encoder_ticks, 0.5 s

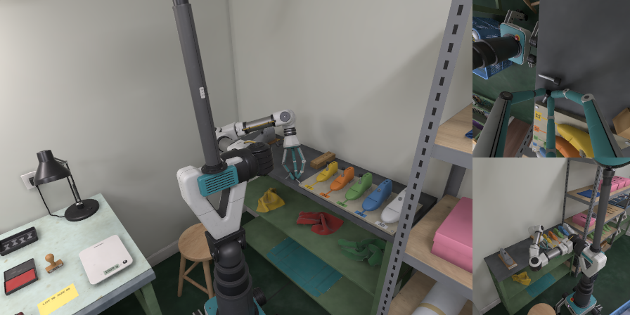R joints 89 -6 76 136 62 95 145, 176 -480 1, -43 15 -89, -16 -98 -9, 7, tips 0 -19 201, 5 2 199, -4 2 198. Torso joints 236. Base. Camera -764 304 813, 78 -39 -49, -49 -87 -9
3058,1978,2917,3594,2756,3133,3694,7,0,-19,201,5,2,199,-4,2,198,236,0,0,2048

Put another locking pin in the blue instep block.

3137,2003,2851,3590,2645,3068,3448,0,0,-5,196,-2,-9,194,3,-8,194,237,0,0,2048
